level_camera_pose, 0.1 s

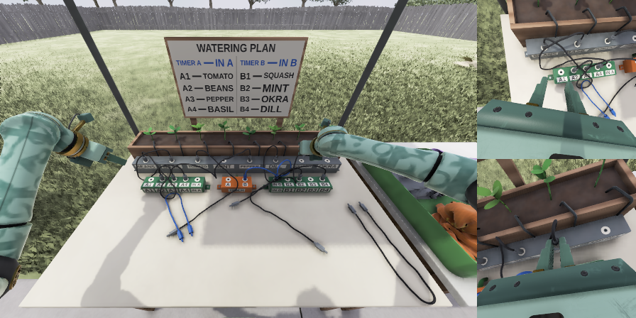R 282 433 509, 4 74 67, 100 -1 -5, 13. L -419 378 399, 16 87 46, 94 1 -34, 34. Base. Head 0 43. Camera 574, 0 68 73, 100 0 0
R571608377504574567600499495013 L395594350516587546594501466034 B500500500 E500500

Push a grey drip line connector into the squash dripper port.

R573613381501571571600499499000
